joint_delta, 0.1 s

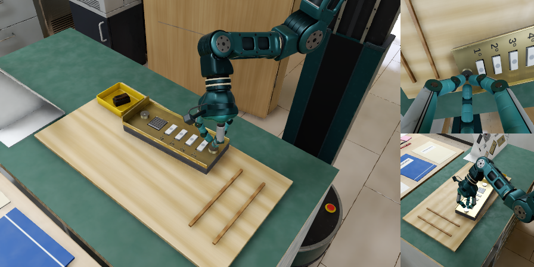R joints 25 16 85 38 -89 110, 485 -112 940, 0 0 -100, -65 -76 0, 7, tips 0 -13 153, 10 6 153, -10 6 152. Torso joints 835. Base. Camera 1027 234 1591, -58 -42 -70, -62 78 4

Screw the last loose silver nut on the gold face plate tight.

R501501497502499497499t500500500i500500500m500500500 B500500500
